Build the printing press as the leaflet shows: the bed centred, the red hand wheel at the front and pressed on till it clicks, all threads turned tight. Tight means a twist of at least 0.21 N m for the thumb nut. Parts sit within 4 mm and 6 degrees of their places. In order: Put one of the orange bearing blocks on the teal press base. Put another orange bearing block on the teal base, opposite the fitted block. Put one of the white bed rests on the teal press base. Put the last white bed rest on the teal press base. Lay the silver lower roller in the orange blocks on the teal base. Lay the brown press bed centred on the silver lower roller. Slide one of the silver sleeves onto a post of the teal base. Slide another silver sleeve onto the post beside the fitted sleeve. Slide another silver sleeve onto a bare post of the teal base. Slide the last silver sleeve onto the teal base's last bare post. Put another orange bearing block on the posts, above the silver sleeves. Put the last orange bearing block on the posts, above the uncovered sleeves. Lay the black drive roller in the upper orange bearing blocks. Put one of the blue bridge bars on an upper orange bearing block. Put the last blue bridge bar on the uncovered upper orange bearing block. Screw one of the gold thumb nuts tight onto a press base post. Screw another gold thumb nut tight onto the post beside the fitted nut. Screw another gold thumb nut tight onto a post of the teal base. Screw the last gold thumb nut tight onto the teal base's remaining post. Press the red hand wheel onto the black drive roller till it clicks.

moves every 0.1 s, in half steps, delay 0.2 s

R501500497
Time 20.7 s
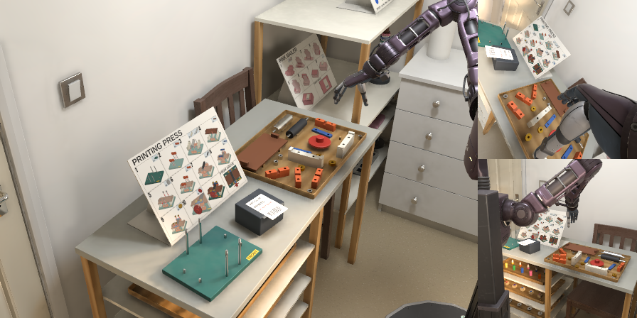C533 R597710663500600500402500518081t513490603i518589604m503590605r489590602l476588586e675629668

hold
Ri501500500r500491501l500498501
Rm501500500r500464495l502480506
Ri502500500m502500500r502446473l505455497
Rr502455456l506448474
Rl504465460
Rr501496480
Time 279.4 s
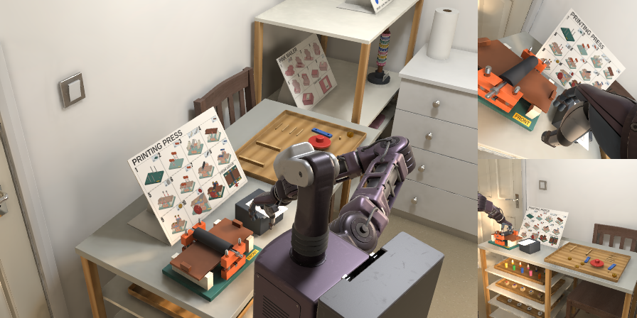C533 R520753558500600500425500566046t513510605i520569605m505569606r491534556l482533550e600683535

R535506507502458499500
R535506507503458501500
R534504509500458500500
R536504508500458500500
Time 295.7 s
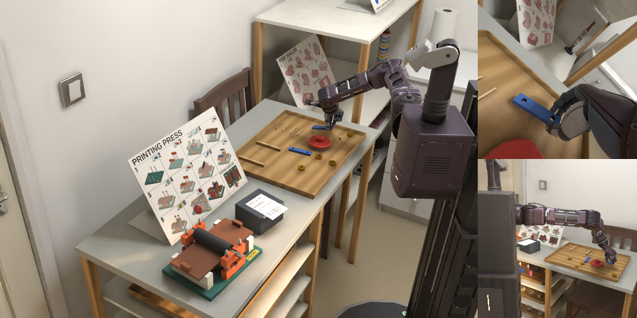C533 R594771730500600500546500589014t513525604i519550604m505553605r492533549l482533545e639694685

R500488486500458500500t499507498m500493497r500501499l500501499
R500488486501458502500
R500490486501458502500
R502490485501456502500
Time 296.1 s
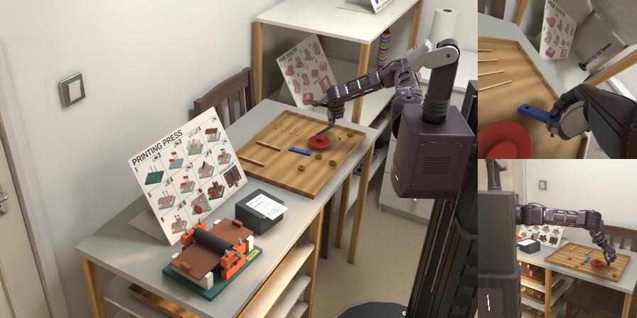C533 R594769728500600500522500598011t514527603i519547603m505554605r492534548l482534544e646692683

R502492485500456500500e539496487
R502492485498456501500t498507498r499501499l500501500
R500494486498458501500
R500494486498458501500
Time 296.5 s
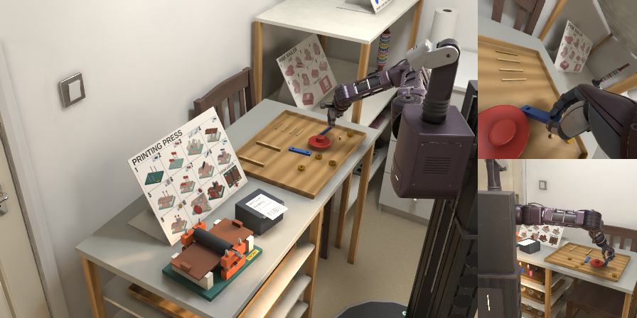C533 R595767726500600501493499600011t514527603i519547603m505554605r492535547l482534543e654691681

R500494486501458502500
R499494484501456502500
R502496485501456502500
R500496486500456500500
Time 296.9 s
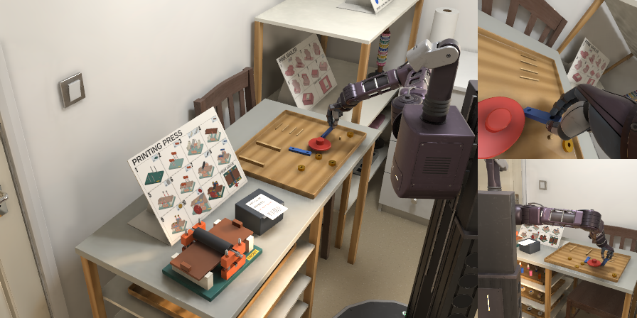C533 R595766723499600499466500594011t514527604i519547603m505553605r491536547l482535543e659689679

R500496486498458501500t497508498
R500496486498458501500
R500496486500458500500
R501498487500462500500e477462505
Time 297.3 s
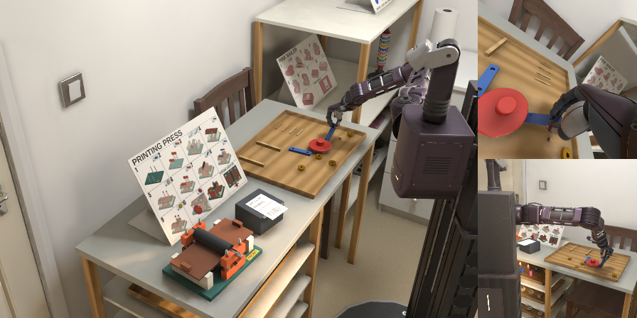C533 R595765721499600499440500580011t513527604i519547603m505554605r491536547l482535543e661684678

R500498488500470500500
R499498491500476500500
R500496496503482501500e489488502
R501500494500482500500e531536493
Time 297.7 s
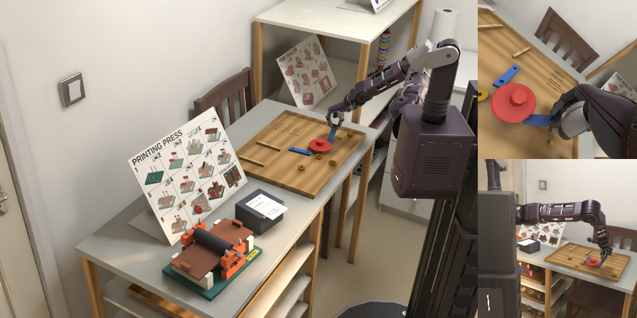C533 R596765718499600498422500563011t512526604i519547603m505554605r491536547l482535543e658677678

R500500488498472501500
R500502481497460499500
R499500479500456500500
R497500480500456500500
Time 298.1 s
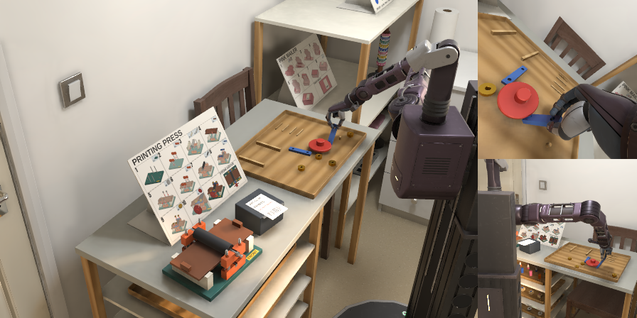C533 R596765718499600498414500551011t512526604i519547603m505554605r491536547l482535543e661680677

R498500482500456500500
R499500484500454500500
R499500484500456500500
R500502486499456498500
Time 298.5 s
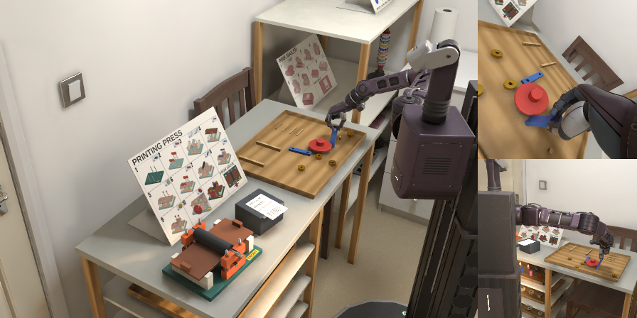C533 R596765715499600498403500525011t512526604i519547603m505554605r491536547l482535543e667692675

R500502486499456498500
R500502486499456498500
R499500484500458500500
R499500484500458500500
